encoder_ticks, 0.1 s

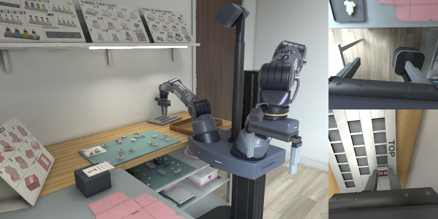R joints 103 52 -11 30 16 79 -124, -96 -810 842, 0 -1 -100, 26 -97 1, 25. L joints 21 14 -3 76 -18 82 -23, 421 462 1052, 0 0 -100, 0 -100 0, 110. Torso joints 468. Base. Camera 965 773 1339, -54 -81 -23, -82 56 -4
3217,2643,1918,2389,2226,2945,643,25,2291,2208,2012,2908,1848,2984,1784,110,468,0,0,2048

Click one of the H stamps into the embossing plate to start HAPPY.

3215,2647,1919,2396,2226,2934,642,0,2291,2208,2012,2908,1848,2984,1784,110,468,0,0,2048
